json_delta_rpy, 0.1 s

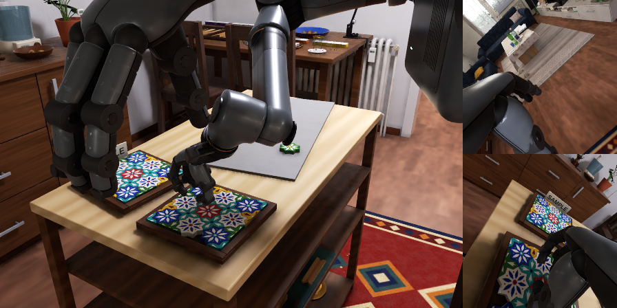R 509 44 854, 1 0 -100, 78 -63 1, 13, tips 17 25 108, 26 67 109, 6 44 75, -13 40 67. L 428 444 1161, 0 0 -100, -49 -87 0, 96, tips 17 13 122, 29 -106 123, 6 -107 125, -18 -107 121. Base. Camera 315 716 1285, 16 -89 -44, -99 -17 -1

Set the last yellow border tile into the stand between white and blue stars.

{"right": {"position": {"x": 3.8, "y": -26.5, "z": 14.6}, "rotation": {"roll": 0.1, "pitch": -0.2, "yaw": -2.8}}}
